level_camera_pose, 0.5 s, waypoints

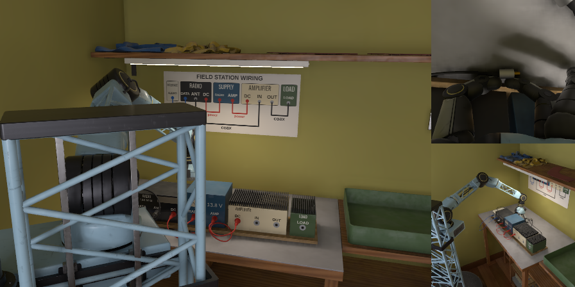R -93 627 1480, 4 95 -31, 100 -6 -7, 4, tips 0 -15 158, 30 124 157, 0 13 160, -30 124 157. Base. Camera 636, 0 24 97, 100 -1 0
R477657620504595469600494493004t500500500i500500500m500500500r500500500 B500500500

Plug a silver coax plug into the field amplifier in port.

R477657622506595471599492493005t500499501
